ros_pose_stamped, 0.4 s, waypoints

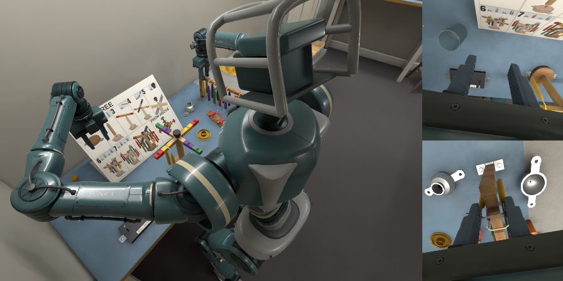R 624 -333 156, 0 0 -100, 12 -99 0, 33. L 500 285 256, 0 -1 -100, 1 -100 1, 46. Base. Camera -150 354 851, 47 -44 -76, -70 -71 -3
right_pose: {position: {x: 0.6244, y: -0.3328, z: 0.1558}, orientation: {x: 0.998, y: 0.062, z: -0.001, w: 0.000}}
right_gripper: {position: 0.0334}
left_pose: {position: {x: 0.5001, y: 0.2853, z: 0.2556}, orientation: {x: 1.000, y: 0.006, z: 0.000, w: 0.003}}
left_gripper: {position: 0.0458}
base: {forward: 0.0000, left: 0.0000, turn_left: 0.000}

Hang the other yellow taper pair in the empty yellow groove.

right_pose: {position: {x: 0.6173, y: -0.3240, z: 0.2858}, orientation: {x: 0.996, y: 0.084, z: -0.001, w: 0.000}}
right_gripper: {position: 0.0310}
base: {forward: 0.0000, left: -0.0002, turn_left: 0.000}
